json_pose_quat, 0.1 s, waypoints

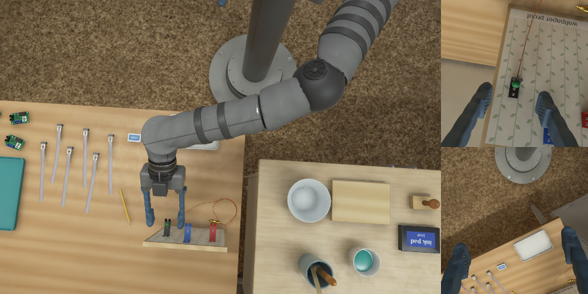R 327 -94 1229, 0 0 -100, -14 99 0, 124. L 807 83 1020, 71 34 -61, -43 90 0, 61. Camera 653 168 1820, -10 -7 -99, -50 87 -1
{"right": {"position": [0.327, -0.094, 1.229], "rotation": [0.001, 0.069, -0.998, -0.001], "gripper": 0.124}, "left": {"position": [0.807, 0.083, 1.020], "rotation": [0.428, -0.199, 0.876, 0.096], "gripper": 0.061}}

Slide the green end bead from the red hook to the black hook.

{"left": {"position": [0.750, 0.055, 1.063], "rotation": [0.423, -0.196, 0.879, 0.097], "gripper": 0.062}}
